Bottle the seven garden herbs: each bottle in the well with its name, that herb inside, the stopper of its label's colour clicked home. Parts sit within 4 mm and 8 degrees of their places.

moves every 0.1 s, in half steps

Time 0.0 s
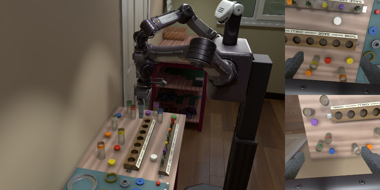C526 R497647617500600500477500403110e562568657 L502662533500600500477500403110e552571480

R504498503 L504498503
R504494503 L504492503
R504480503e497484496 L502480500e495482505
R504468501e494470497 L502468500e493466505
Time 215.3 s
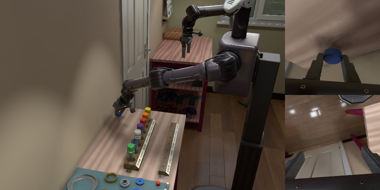C526 R574641690500600500459500409110e648566697 L462722629470586540420500440034e520624544

L524440423e481450412
L525446413
L525452411
L528460407
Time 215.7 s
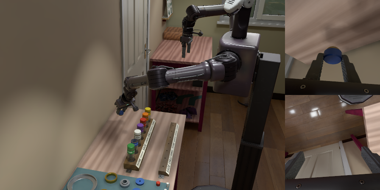C526 R574641689500600500459500409110e648566697 L467708610470586541420500440034e518614521

L528466405
L528470405e525476411
L529474403e530474418
L529476403e538482419
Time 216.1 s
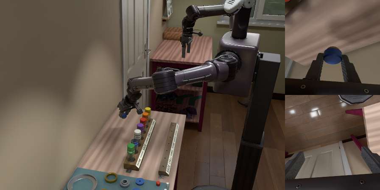C526 R574641689500600500459500409110e647566697 L473701589470586540420500440034e524608499

L529476403
L529476403
L529476403
L528476405
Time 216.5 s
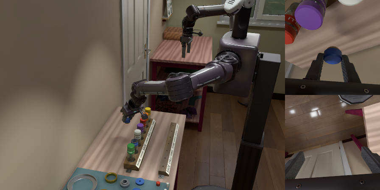C526 R574641689500600500459500409110e647566697 L479697570470586541420500440034e537606480

L528476405
L528476405
L528478405
L528490407
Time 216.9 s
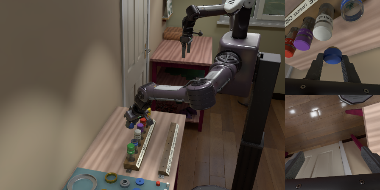C526 R574641689500600500459500409110e647566697 L485691546470586541420500440034e555607466

L527506413
L522522436
L512532463
L504524484
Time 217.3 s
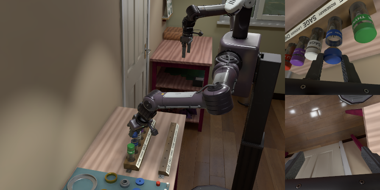C526 R574641689500600500459500409110e647566697 L490695531470586541420501440034e566607461

L503508496498500502500
hold
hold
hold
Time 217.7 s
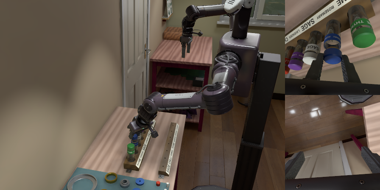C526 R573641689500600500459500409110e647566697 L490696531470587540420500440034e566607461

hold
hold
L499500504
hold
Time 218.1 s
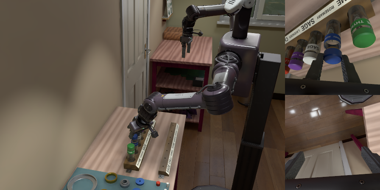C526 R574641689500600500459500409110e647566697 L489696531470586540420500440034e566607461

hold
hold
L506500499500500498500
L508506499
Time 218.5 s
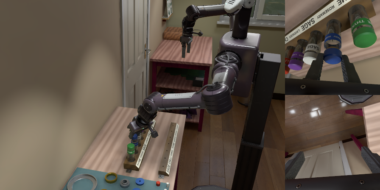C526 R573641689500600500459500409110e647566697 L489696531470587540420500440034e566607461

L506512501
L504516501
L502520500
L502522500
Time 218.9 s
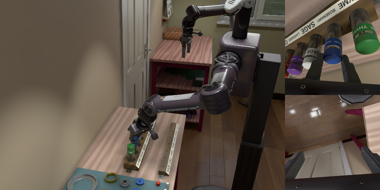C526 R574641689500600500459500409110e647566697 L490700531470587540420500440034e564607462

L506530499
L506540499
L506540499
L506536499
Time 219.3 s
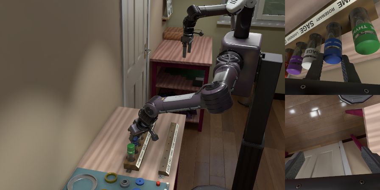C526 R575641689500600500459500409110e646565697 L490700531468585541420499440034e564607462

L507518497
L506498499
L501488506491502491500
L496480512486502488500
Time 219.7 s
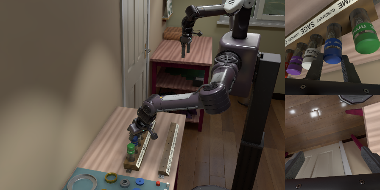C526 R573641689501600500459500409110e647566697 L489699532472588538420501440034e563607462

L499482508489500492500
hold
hold
hold
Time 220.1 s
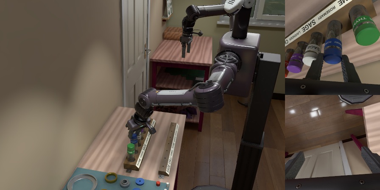C526 R574641689500600500459500409110e647566697 L489697533475591534420500440034e559607464

hold
hold
hold
hold
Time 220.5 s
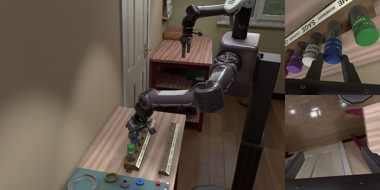C526 R573641689500600500459500409110e647566697 L489698533475591534420501440034e559607464

L504498501
hold
hold
L507506497504500503500
L507510493507500505500
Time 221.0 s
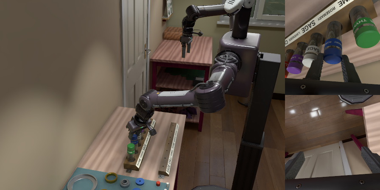C526 R573641689500600500459500409110e647566697 L489699533474590536420500440034e560607463

L510508489509500507500
L507506491507500505500
L507504495506500503500
L504500499502500500500
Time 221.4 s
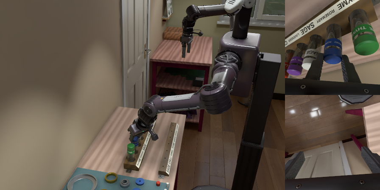C526 R574641689500600500459500409110e647566697 L490700531470586541420500440034e565607462

hold
hold
L502500500500500500522
hold
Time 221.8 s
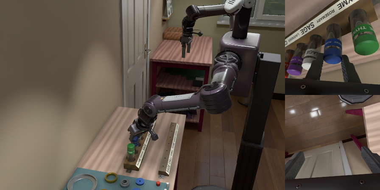C526 R573641689500600500459500409110e647566697 L490700531470587540420500440034e565607461

hold
hold
hold
hold
